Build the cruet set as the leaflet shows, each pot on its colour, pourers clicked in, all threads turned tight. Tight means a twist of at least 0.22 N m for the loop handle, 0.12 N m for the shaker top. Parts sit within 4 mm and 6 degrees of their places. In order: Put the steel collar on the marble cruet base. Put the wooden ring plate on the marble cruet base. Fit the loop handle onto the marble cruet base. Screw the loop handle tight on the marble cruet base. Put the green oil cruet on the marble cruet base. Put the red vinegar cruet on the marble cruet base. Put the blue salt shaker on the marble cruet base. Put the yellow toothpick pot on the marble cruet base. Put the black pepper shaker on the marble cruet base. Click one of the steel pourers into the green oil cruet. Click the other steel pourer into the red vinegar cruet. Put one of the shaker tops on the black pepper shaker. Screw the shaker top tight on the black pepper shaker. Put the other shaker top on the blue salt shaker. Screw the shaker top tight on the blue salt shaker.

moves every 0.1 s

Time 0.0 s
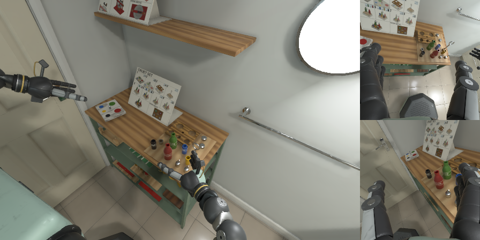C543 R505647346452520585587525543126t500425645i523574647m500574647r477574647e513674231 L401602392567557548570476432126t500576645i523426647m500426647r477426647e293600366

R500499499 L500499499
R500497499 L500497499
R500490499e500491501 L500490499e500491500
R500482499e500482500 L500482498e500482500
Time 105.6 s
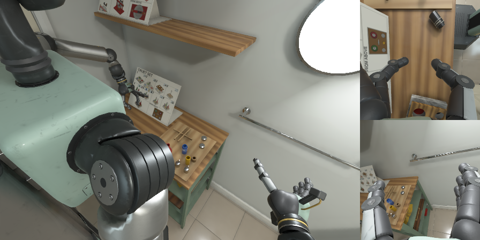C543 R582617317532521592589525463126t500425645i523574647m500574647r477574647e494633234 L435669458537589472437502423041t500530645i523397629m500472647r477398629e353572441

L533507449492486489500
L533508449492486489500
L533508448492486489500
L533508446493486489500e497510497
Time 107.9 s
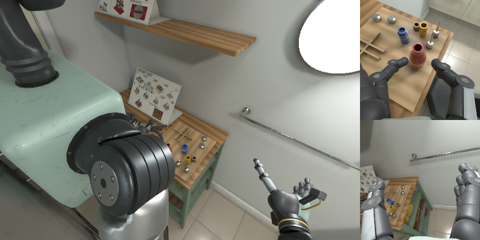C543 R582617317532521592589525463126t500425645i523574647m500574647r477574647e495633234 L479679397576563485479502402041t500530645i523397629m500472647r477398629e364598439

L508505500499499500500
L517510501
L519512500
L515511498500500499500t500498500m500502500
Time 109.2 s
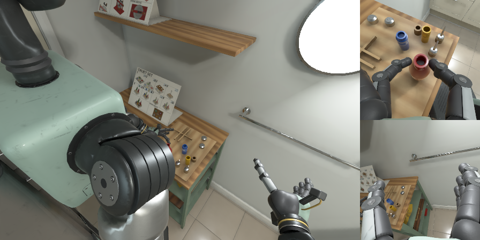C543 R583617317532521592589525463126t500425645i523574647m500574647r477574647e495633234 L489686396577562485480501402027t500523645i523398629m500479646r477399630e374605439

Lt500497500i500501501m500505499r500499499
Lt500494498i500504503m500510496r500502501
Lt500490496i500506505m500517492r500505504
Lt500489495i500506505m500517492r500507506
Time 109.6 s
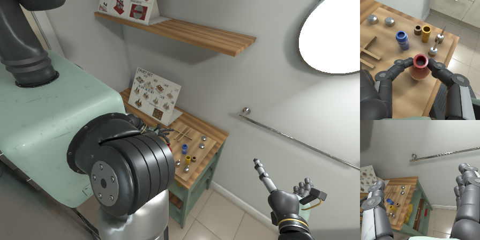C543 R583617317532521592589525463126t500425645i523574647m500574647r477574647e495633234 L489686396577563485480501402020t500521645i523401632m500483646r477403634e374605439

Lt500487495i500506505m500518493r500506504
Li500506505r500504503
Li500507505r500503502
Li500507504r500505503
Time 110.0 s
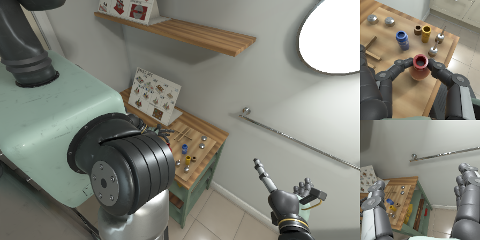C543 R583617317532521592589525463126t500425645i523574647m500574647r477574647e495633234 L489687396577563485480501402019t500520644i523407637m500483646r477409638e374605439

Li500507504r500503502
L499498500i500507504r500503502
L499492500i500507504r500503502
L497485502i500507504r500502501
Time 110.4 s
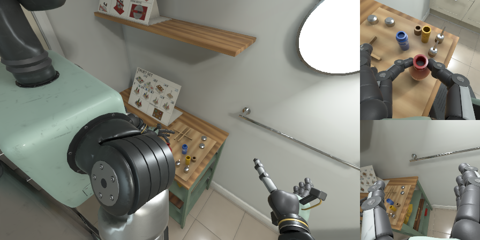C543 R583617317532521592589525463126t500425645i523574647m500574647r477574647e495633234 L489685396577562485480501402019t500520644i523416642m500483646r477413641e374605439

L490482509
L482481517500499500500i500504502e479479504
L471483529500492500500r500502501e467477500
L463487536500484500500e458479494
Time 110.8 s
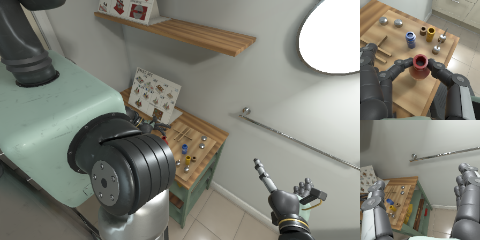C543 R583617317532521592589525463126t500425645i523574647m500574647r477574647e494633234 L482678404577563489485501401019t500520644i523421645m500483646r477415642e364597440

L458490540500477500500e456482489
L459491540500473499500i500501500r500502501e461485487
L459492541500470499500
L460493541500467499500
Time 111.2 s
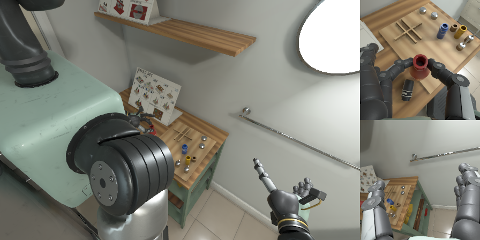C543 R582617317532521592589525463126t500425645i523574647m500574647r477574647e495633234 L463674421576563519524501403019t500520644i523423645m500483646r477417643e347590434

L461493541501464499500r500502501
L461494541501461500500
L461494541501461500500
L463495539501462500500e512522499
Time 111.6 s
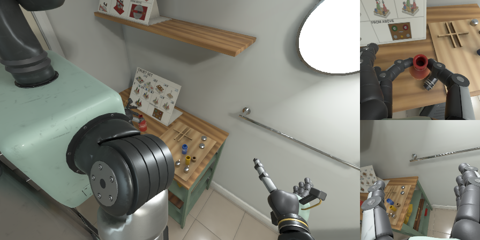C543 R582617317532521592589525463126t500425645i523574647m500574647r477574647e495633234 L445671439554563556571501430019t500520644i523423645m500483646r477418644e343592430

L471497530500469500500
L481498521500479500500
L486498517501484500500
L487498516501485500500
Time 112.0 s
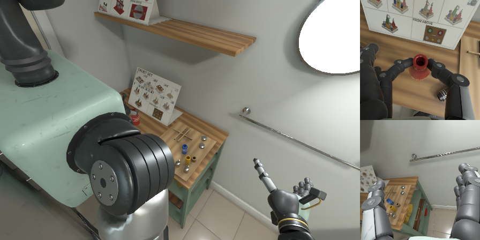C543 R583617317532521592589525463126t500425645i523574647m500574647r477574647e495633234 L433671450531563571591501459019t500520644i523422645m500483646r477419644e347599430

L488498515501485500500e507529489
L492498512501488499500e499537476
L492499509500490500500e490539466
L492499509500492500500e489537461
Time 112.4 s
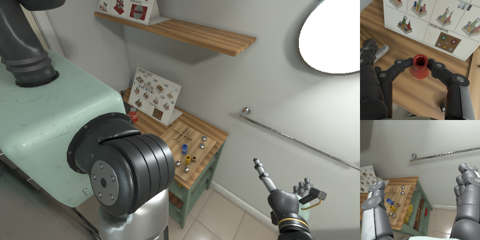C543 R583617317532521592589525463126t500425645i523574647m500574647r477574647e495633234 L429670455518563576597501476019t500520644i523422645m500483646r477419644e347612421

L491499508501493500500e492536459
L491498509501493500500e496536458
L492497509501492500500e502536458
L491498509501492500500e506533458
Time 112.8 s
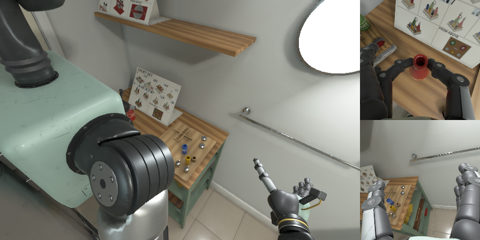C543 R582617317532521592589525463126t500425645i523574647m500574647r477574647e495633234 L425670459510563577599501487019t500520644i523422645m500483646r477419644e345627404

L491498509501492500500e510530459
L491499508501493500500e514527462
L492498508501493500500e518526465
L492498508501493500500e522524467
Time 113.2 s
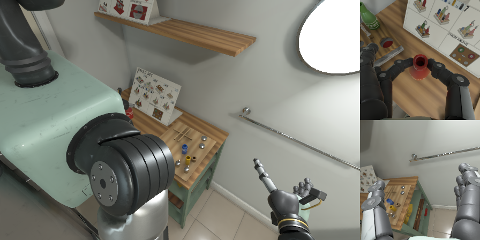C543 R582617317532521592589525463126t500425645i523574647m500574647r477574647e495633234 L421669462501563578600501497019t500520644i523422645m500483646r477419644e352638388

L488497514501488500500e536529461
L481497522500483500500e557532454
L477497526500480500500e571528460
L473498529500478500500e575519477
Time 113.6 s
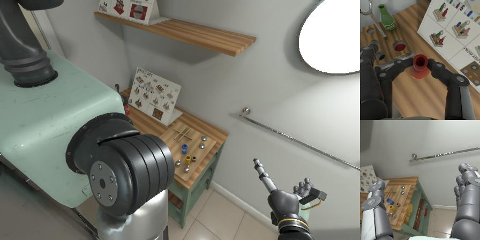C543 R582617316532521592589525463126t500425645i523574647m500574647r477574647e495633234 L413668471484563576598501520019t500520644i523422645m500483646r477419644e374650372

L467498537501475500500e579509497
L463500542501474500500e575501512
L464504541500478500500e561494520
L470506535500485500500e543492519
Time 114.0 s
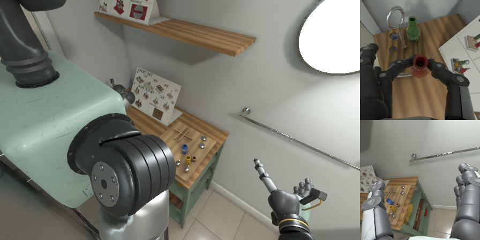C543 R583617317532521592589525463126t500425645i523574647m500574647r477574647e495633234 L397670486458563565585502553019t500520644i523422645m500483646r477419644e404651376

L479505525e524494511
L487503515e511498504
hold
hold
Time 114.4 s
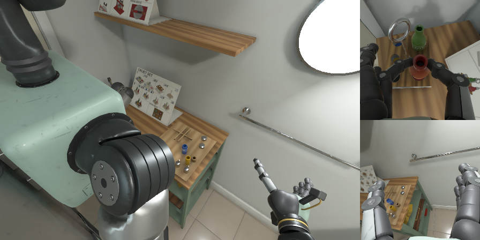C543 R582617317532521592589525463126t500425645i523574647m500574647r477574647e494633234 L390672493454563563582502558019t500520644i523422645m500483646r477419644e411650379

hold
L499499501
L499500501
L499502501499499499500
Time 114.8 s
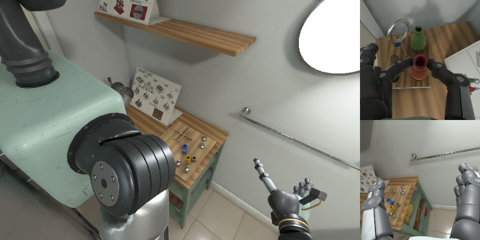C543 R583617317532521592589525463126t500425645i523574647m500574647r477574647e495633234 L390672493454562563582502557019t500520644i523422645m500483646r477419644e410650379

L499503501
L499504501499500499500
L499505501
L499505500
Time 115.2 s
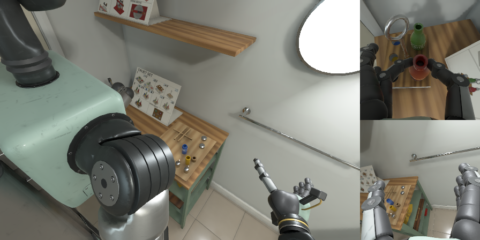C543 R583617317532521592589525463126t500425645i523574647m500574647r477574647e495633234 L390674494455564562582502558019t500520644i523422645m500483646r477419644e411650380

L499505499
L500505499
L500505500
L499505500
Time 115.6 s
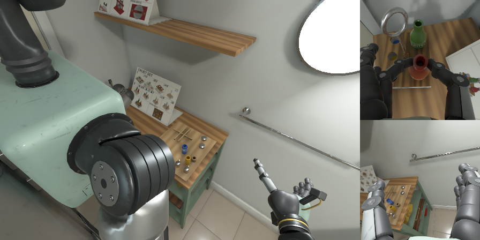C543 R583617317532521592589525463126t500425645i523574647m500574647r477574647e495633234 L390677494455564562582502558019t500520644i523422645m500483646r477419644e411650379

L499505500
L499505499
L499505499
L499505500
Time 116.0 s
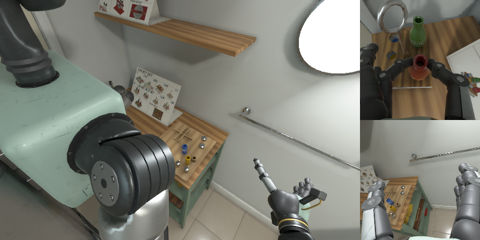C543 R583617317532521592589525463126t500425645i523574647m500574647r477574647e495633234 L390679494455564562582502558019t500520644i523422645m500483646r477419644e410650378

L499505500
L499505500
L499505499
L499505499t500489496m500514495r500501500
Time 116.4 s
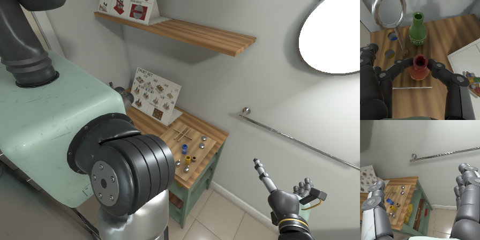C543 R583617317532521592589525463126t500425645i523574647m500574647r477574647e495633234 L390682494455564562581502558019t500520644i523422645m500483646r477419644e410650378

Lt500496499m500505499
L499500500t500501500m500499500r500499500
Lr500499500
Lt500501500
Lt500501500m500500499
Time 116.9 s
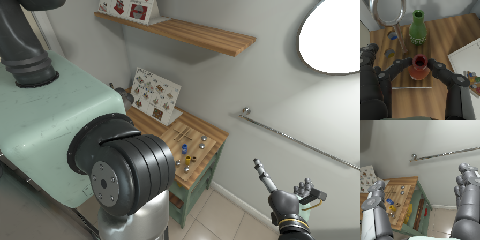C543 R583617316532521592589525463126t500425645i523574647m500574647r477574647e495633234 L390683494455564562581502558023t500521645i523422645m500481646r477418644e410650377

Lt500503500m500498500
Lt500506500i500493497m500495500r500494497
Lt500505500i500484491m500494500r500489493
Lt500503500i500483491m500496500r500486490
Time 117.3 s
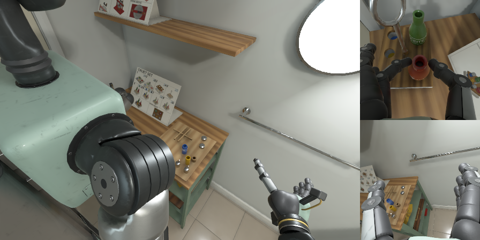C543 R583617317532521592589525463126t500425645i523574647m500574647r477574647e495633234 L390683494455564562582502558031t500525645i523417642m500477646r477412641e410650377

Li500485490r500491493
Li500489492r500491494
Li500492494
hold
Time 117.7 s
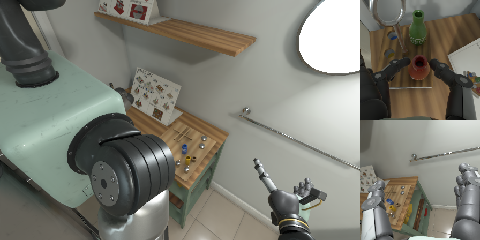C543 R583617317532521592589525463126t500425645i523574647m500574647r477574647e495633234 L390683494455564562582502558033t500526645i523400631m500475646r477405636e410650377

Li500498498r500493494
L499499499i500498498r500494495
L502495496
L505489491
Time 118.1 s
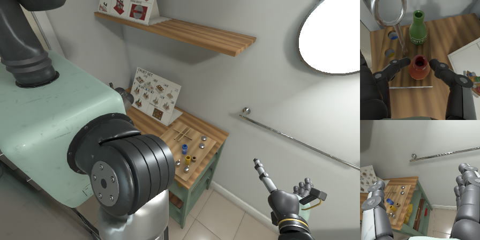C543 R583617317532521592589525463126t500425645i523574647m500574647r477574647e495633234 L391682493455564562582502558033t500526645i523400631m500475646r477398630e410650377

L510484484
L516484478t500502500m500498500e509499489
L526489471500504500500t500506500m500494500e506500479
L535497464500508500500t500508500m500492500e496503470
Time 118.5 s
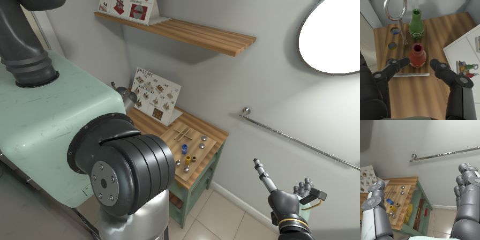C543 R583617317532521592589525463126t500425645i523574647m500574647r477574647e495633234 L399676484456564563583501556037t500528645i523399631m500474646r477397629e413650371

L540503460501515501500e478505461
L541507460503522501500e461505457
L542509460503528501500e448501455
L542510460503532500500e441496459
